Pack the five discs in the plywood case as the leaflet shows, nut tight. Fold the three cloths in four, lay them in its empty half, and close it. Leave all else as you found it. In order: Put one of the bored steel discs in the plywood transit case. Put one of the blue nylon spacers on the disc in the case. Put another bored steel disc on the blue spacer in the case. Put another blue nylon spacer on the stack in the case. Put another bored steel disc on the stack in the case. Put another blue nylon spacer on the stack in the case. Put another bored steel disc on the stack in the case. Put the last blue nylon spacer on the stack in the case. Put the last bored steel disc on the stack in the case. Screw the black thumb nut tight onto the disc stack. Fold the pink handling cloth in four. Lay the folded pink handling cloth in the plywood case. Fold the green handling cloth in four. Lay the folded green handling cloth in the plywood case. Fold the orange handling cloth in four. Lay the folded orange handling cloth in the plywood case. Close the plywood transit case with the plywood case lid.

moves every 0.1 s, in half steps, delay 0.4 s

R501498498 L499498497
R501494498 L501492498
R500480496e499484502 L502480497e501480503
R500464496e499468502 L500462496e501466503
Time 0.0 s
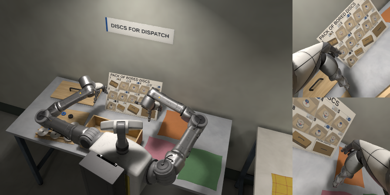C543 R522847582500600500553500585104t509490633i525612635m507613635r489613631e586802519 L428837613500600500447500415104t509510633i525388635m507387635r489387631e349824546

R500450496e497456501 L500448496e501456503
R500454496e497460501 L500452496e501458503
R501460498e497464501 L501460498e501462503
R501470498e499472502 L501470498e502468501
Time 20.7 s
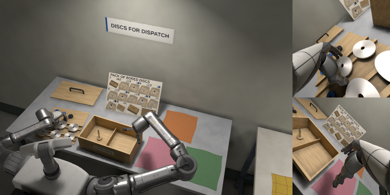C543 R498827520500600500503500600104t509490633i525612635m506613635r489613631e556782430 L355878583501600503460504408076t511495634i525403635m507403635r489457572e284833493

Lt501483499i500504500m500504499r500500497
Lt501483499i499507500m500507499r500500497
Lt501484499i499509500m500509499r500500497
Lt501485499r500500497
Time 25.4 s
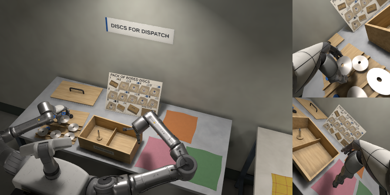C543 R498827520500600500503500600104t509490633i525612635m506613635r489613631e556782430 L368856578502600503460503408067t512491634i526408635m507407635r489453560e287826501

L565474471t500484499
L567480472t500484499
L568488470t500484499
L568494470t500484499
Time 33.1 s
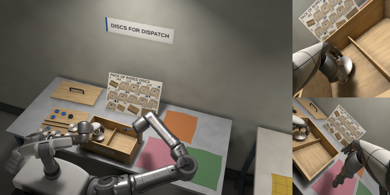C543 R498827520500600500503500600104t509490633i525612635m506613635r489613631e556782430 L428875554502600504460504408067t512491634i526408635m506408635r489453560e332847514

L497502498t501484499
Lt501484499
L498498499t501484499
Lt501484499
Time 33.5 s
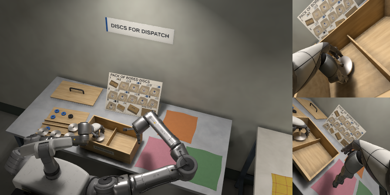C543 R498827520500600500503500600104t509490633i525612635m506613635r489613631e556782430 L428877554502600503460504408067t512491634i526408635m507408635r489453560e332848514

Lt501484499
Lt501484499
Lt501484499
L498498499t501489500i499505500m500505499
Lt500498500i500501500m500501500
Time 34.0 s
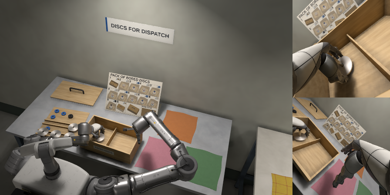C543 R498827520500600500503500600104t509490633i525612635m506613635r489613631e556782430 L428877554502600504460504408071t511493634i526406635m507406635r489453560e332848514

Lt500501500i500499500m500499500
hold
Li500499500m500499500
Lt500501500i500499500m500499500
Lt499503500i500496500m500496500
Lt499507500i500493500m500493500r500502504
Lt499505500r500501506
Lr500501506
Lr501501506
Lr501501505
Lr500501503
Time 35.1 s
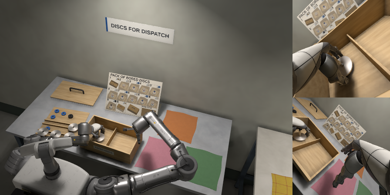C543 R498827520500600500503500600104t509490633i525612635m506613635r489613631e556782430 L428877554502600504460504408083t511499634i526400636m507400635r489455564e332848514

Lr500501502
L498494499
L498478499
L498456499
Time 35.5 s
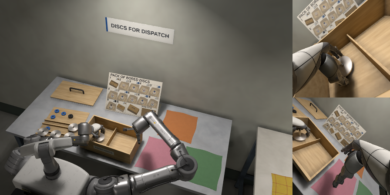C543 R498827520500600500503500600104t509490633i525612635m506613635r489613631e556782430 L428877554502600504460504408084t510499634i526399635m507399635r489456570e332848514

L498430499
L499414497
L499406497e517454535
L498410499
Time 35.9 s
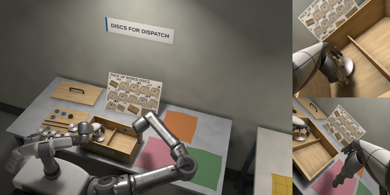C543 R498827520500600500503500600104t509490633i525612635m506613635r489613631e556782430 L428873554502600504460504408084t510499634i526399635m507399635r489457571e332847515

L498428499
L498454499
L498478499
hold
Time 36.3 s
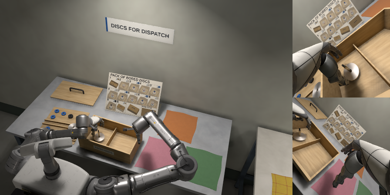C543 R498827520500600500503500600104t509490633i525612635m506613635r489613631e556782430 L428854554502600504460504408084t510499634i526399635m507399635r489457571e335838521

hold
L483498509t500499500i499501500m500501500
L467496521t501496500i499504500m500504500
L450496536498500499500t501493500i500507500m500508500
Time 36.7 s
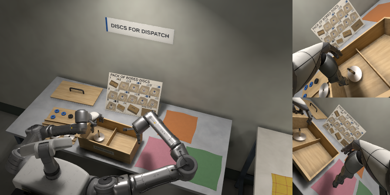C543 R498827520500600500503500600104t509490633i525612635m506613635r489613631e556782430 L428848554502600504460504408084t510499634i526399635m507399635r489457571e336836523

L433496549t502490500i500510500m500510500
L422496556t502489500i500510500m500511500
L418496559499500502500t501495500i500505500m500506500
L420500560t500496500i500502500r500500499e435474488
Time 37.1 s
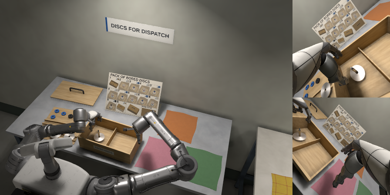C543 R498827520500600500503500600104t509490633i525612635m506613635r489613631e556782430 L423848558502600503460504408076t511496634i525403635m507403635r489457571e330835522

L421502561t500501500i500501500m500501500r500499500
L420508560t500497500i500505500m500504500
L421512561t500499500i500501500m500501500
L421518561t500492500i500503500m500503500r500500499
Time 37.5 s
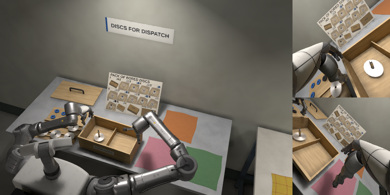C543 R498827520500600500503500600104t509490633i525612635m506613635r489613631e556782430 L406848571501600502460502409058t513486634i526412635m507413635r489457571e316830520

L423520562t500498500m500501500r500501500
L423522562t500498500m500502500
L423522562t500501500
L421522561
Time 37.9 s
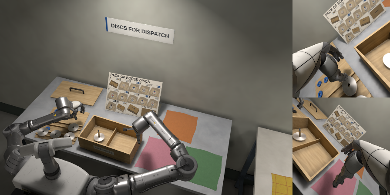C543 R498827520500600500503500600104t509490633i525612635m506613635r489613631e556782430 L389851584501600502459502409053t513484634i525414635m507415635r489456571e305827515

L424522560
L424520560m500499500
L426522561
L432530553
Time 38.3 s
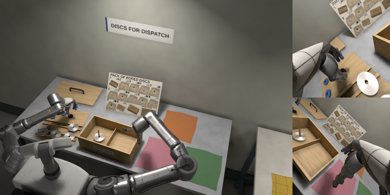C543 R498827520500600500503500600104t509490633i525612635m506613635r489613631e556782430 L372856597501600502460502409049t513482634i525416636m507417635r489457571e299825512

L445540544
L465556528
L484570512
L497564501
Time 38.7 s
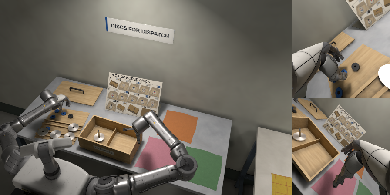C543 R498827520500600500503500600104t509490633i525612635m506613635r489613631e556782430 L356862610501600501460502409050t513482634i525416636m507416635r489457571e298823512

L502546497
L502522497
L502506497
hold
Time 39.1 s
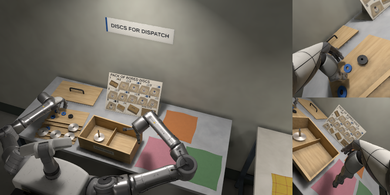C543 R498827520500600500503500600104t509490633i525612635m506613635r489613631e556782430 L351875614501600502460502409050t513482634i525416636m507416635r489457571e300828511

hold
hold
hold
hold
L502498497
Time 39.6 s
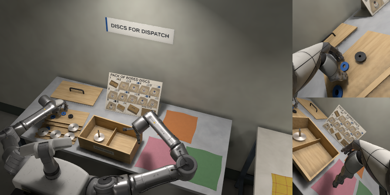C543 R498827520500600500503500600104t509490633i525612635m506613635r489613631e556782430 L352878614501600502460502408050t513482634i525416636m507416635r489457571e300829511

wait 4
L501498498
L501502498
L501504498
L501506498
L501504498
L501504498
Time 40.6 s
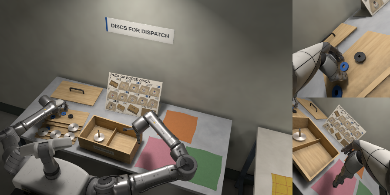C543 R498827520500600500503500600104t509490633i525612635m506613635r489613631e556782430 L352878614501600502460502408050t513482634i525416636m507416635r489457571e301830511

L501502498
L499498497
hold
hold
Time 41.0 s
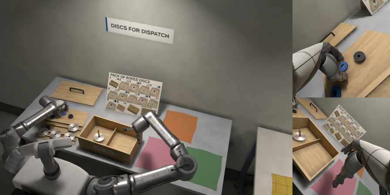C543 R498827520500600500503500600104t509490633i525612635m506613635r489613631e556782430 L352880614501600502460502408050t513482634i525416636m507416635r489457571e301830511

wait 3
L499486497
L499472497497500501500
L501466498
L503468499497500501500
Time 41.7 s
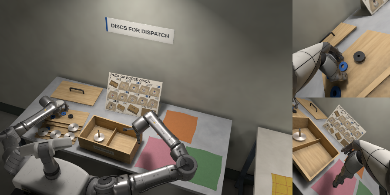C543 R498827520500600500503500600104t509490633i525612635m506613635r489613631e556782430 L352880614501600502460502408050t513482634i525416636m507416635r489457571e301830511

L501478498
hold
hold
hold
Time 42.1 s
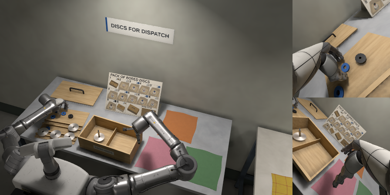C543 R498827520500600500503500600104t509490633i525612635m506613635r489613631e556782430 L352874614500600500460501408050t513482634i525416636m507416635r489457571e301827512

Lt500501500i500499500m500501500
Lt499506501i498492501m499510497
Lt497515502i495485502m499528478
Lt497518501i493477500m500534457
Lt497517499i494481498m501522458
Lt498514497i496489497m501508473
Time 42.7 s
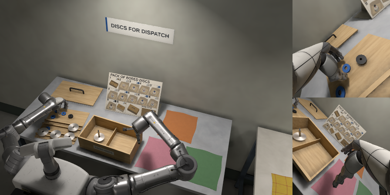C543 R498827520500600500503500600104t509490633i525612635m506613635r489613631e556782430 L352873614500600500460500408050t513483634i525415636m506417635r489457571e301827512

Lt499508498m501501488
Li499498499m500501493
hold
Lt501495501i500501500
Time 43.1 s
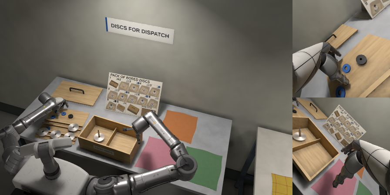C543 R498827520500600500503500600104t509490633i525612635m506613635r489613631e556782430 L352873614500600500460500408067t510504635i518389635m506452590r489457571e301827512

Lt501492501i499505500
Lt502490500i500507499
Lt502490500i500504499
Lt502491499i500503498
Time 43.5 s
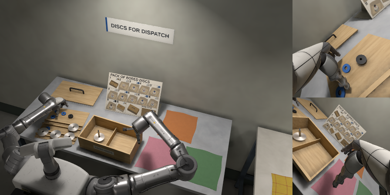C543 R498827520500600500503500600104t509490633i525612635m506613635r489613631e556782430 L352873614500600500460500408071t509509633i517392636m507453581r489457571e301827512

Lt502491496i500504499
Lt502490493i500507496
Lt503490490i500510493
Lt501496495i500510490
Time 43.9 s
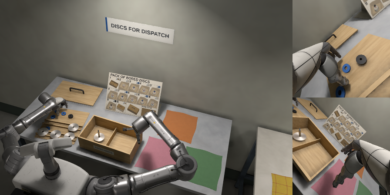C543 R498827520500600500503500600104t509490633i525612635m506613635r489613631e556782430 L352873614500600500460500408053t511497634i516401636m506453580r489457571e301827512

Lt501497496i500504495
Li500503495
Lt500498501i500502500m500500499
Lt500502502i500501499m500499500
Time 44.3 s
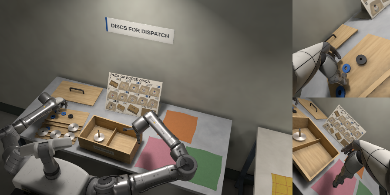C543 R498827520500600500503500600104t509490633i525612635m506613635r489613631e556782430 L352873614500600500460500408033t514483624i516414628m506453580r489457571e301827512

Lt500499499i500501499
Lt500498501i500503499m500500499r500500499
Lt500499499i500500499m500501500r500499500
Lt500499500i500501500
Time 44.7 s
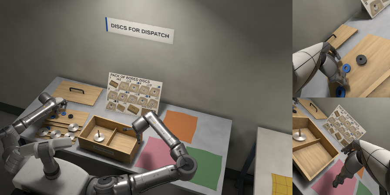C543 R498827520500600500503500600104t509490633i525612635m506613635r489613631e556782430 L352873614500600500460500408031t514482625i516417625m506453580r489457571e301827512

Lt500500497i500499499m500500501
Lt500500498i500499500
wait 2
L499500497499500497500
L499504497
L499506497497500494500
L501508498496500491500
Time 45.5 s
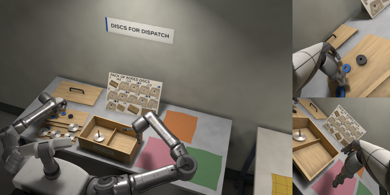C543 R498827520500600500503500600104t509490633i525612635m506613635r489613631e556782430 L352873614500600500460500408030t514481622i516417624m506453581r489456571e301827512

L498510499495500488500
L498512499495500488500
L499512497495500488500
L499514497494500490500
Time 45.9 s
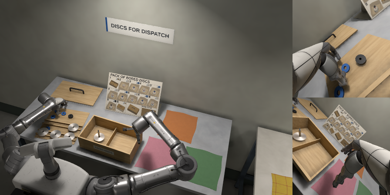C543 R498827520500600500503500600104t509490633i525612635m506613635r489613631e556782430 L352875614505600498460500408030t514481622i517417624m506453581r489456571e301828512

L499516497496500491500
L499516497
L499516497499498497500
L501512498
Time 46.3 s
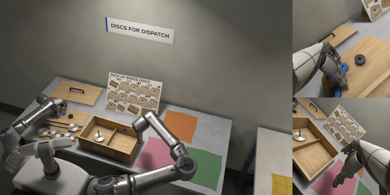C543 R498827520500600500503500600104t509490633i525612635m506613635r489613631e556782430 L352878614513599494460500408030t514481622i517417624m506453581r489456571e301829512

L501504498500500500500
hold
hold
L499498497
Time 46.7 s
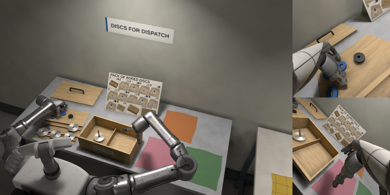C543 R498827520500600500503500600104t509490633i525612635m506613635r489613631e556782430 L352882614516598493460500408030t514481622i517417624m506453581r489456571e302830512

hold
hold
hold
L501498498
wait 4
L499500497
hold
hold
L502496497
hold
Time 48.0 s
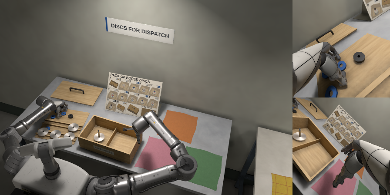C543 R498827520500600500503500600104t509490633i525612635m506613635r489613631e556782430 L352882614516599493460500408030t514481622i517417624m506453581r489456571e303831512

hold
hold
L500500500
L499500502
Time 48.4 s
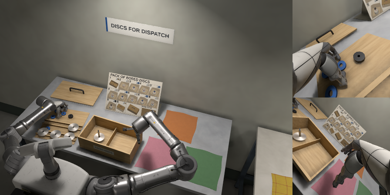C543 R498827520500600500503500600104t509490633i525612635m506613635r489613631e556782430 L353882614516598493460500408030t514481622i517417624m506453581r489456571e302831512

L500500500
L500500500
hold
hold
L499500497
